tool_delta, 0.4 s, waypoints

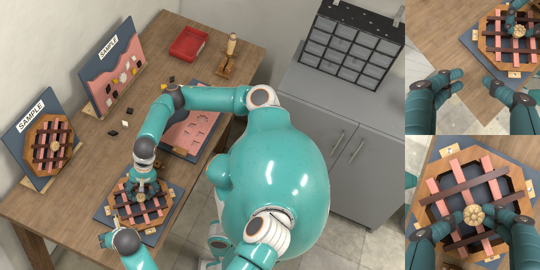R -41 1400 768, -1 98 -18, -100 -2 -5, 28, tips 0 -23 145, 12 22 146, -12 23 146. L -104 1341 592, -19 87 46, 93 1 36, 30, tips 0 25 146, 12 -23 146, -12 -23 146. Base. Camera 1462, 10 80 60, 99 -12 0

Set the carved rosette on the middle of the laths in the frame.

R499500506500500500485t500508498i500494499m500494498 L500500500500500500501t500500500i500500500m500500500 B500500500
